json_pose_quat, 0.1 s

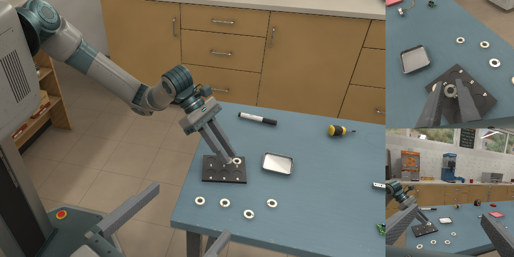R 666 -252 268, 37 93 -7, 92 -38 -7, 128. L 682 131 45, 65 -26 -72, -36 -93 0, 25. Camera 755 -550 687, -20 76 -62, 97 25 0
{"right": {"position": [0.666, -0.252, 0.268], "rotation": [0.402, -0.620, -0.388, -0.551], "gripper": 0.128}, "left": {"position": [0.682, 0.131, 0.045], "rotation": [0.071, 0.911, -0.171, 0.368], "gripper": 0.025}}

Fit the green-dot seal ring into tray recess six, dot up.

{"right": {"position": [0.666, -0.253, 0.267], "rotation": [0.401, -0.620, -0.388, -0.551]}, "left": {"position": [0.700, 0.111, 0.040], "rotation": [0.073, 0.910, -0.176, 0.368], "gripper": 0.016}}
